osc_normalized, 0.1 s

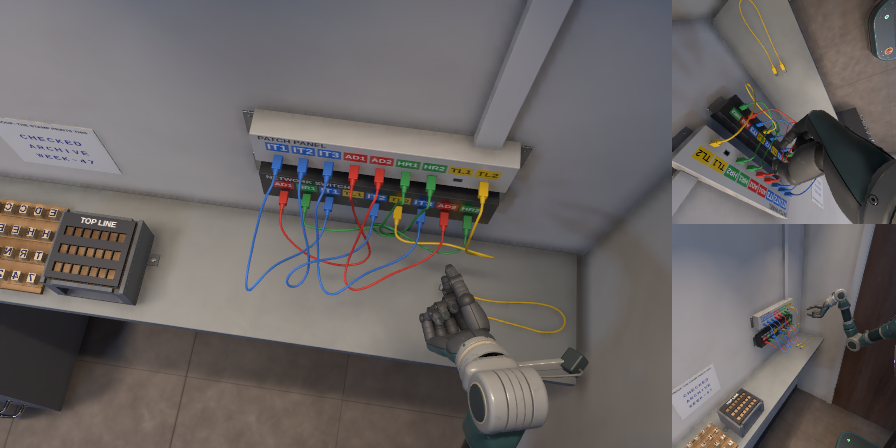R 603 -227 1201, 92 38 -10, -11 0 -99, 10, tips 15 29 124, 15 64 126, 6 43 74, -10 40 66, -21 39 60. Base. Camera 308 -108 2076, 38 6 -93, 15 -99 0

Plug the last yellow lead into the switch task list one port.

[-0.005, -0.005, -0.005, -0.009, -0.014, 0.014, 0.78, 0.000, 0.000, 0.000, 0.001, 0.008, 0.000, 0.000, 0.000, 0.000, 0.000, 0.000, 0.000, 0.000, 0.000, 0.000, 0.000, 0.000, 0.000]
